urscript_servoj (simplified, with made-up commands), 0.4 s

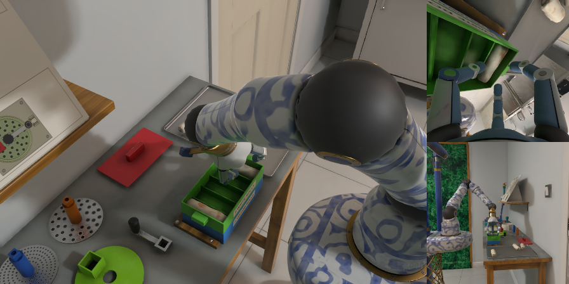R joints -67 39 -62 127 4 39 96, 401 -39 90, -1 -53 -85, 0 -85 53, 50, tips 0 -34 146, 29 16 146, -28 17 146. Torso joints 523. Base. Camera 143 491 754, 37 -59 -72, -85 -52 -1
servoj([-1.1702, 0.6861, -1.0891, 2.2199, 0.0696, 0.6761, 1.6780])
rq_move(165)
set_thumb([0.000, -0.034, 0.146])
set_index([0.029, 0.016, 0.146])
set_middle([-0.028, 0.017, 0.146])
set_torso([0.523])
set_base([0.000, 0.000, 0.0000])

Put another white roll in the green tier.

servoj([-1.2053, 0.4316, -1.2470, 2.3159, -0.1246, 0.5838, 1.4585])
rq_move(164)
set_index([0.029, 0.017, 0.146])
set_middle([-0.028, 0.016, 0.146])
set_base([0.000, 0.000, 0.0001])
